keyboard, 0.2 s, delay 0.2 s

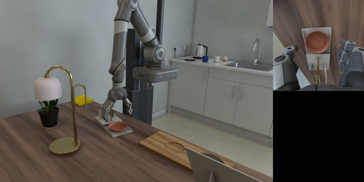R -101 507 1162, 0 100 0, -89 0 -46, 136, tips 0 -81 176, 30 78 178, 0 78 178, -30 78 178. Base. Camera 616, 1 29 96, 100 -3 0

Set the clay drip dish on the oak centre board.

> d1 f1
